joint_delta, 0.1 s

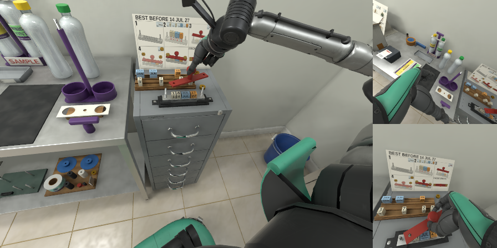R joints 133 82 -111 128 59 -77 103, 521 -307 981, 30 26 -92, 69 -73 2, 15, tips 16 25 124, 16 64 126, 7 45 62, -10 43 56, -22 42 51. L joints 105 63 -48 112 93 -89 95, 491 172 1191, 11 -72 -68, -88 -38 27, 96, tips 15 12 123, 21 -106 124, 4 -106 125, -13 -107 122, -28 -104 102. Torso joints 182. Base. Head -31 40. Camera 159 -44 1221, 51 -39 -76, -50 -86 10

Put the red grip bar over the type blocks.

R497391502523500338730485t502516496i502484495m500500501r500500500l500500500 L500500499500500501500500 B500500500 E500500
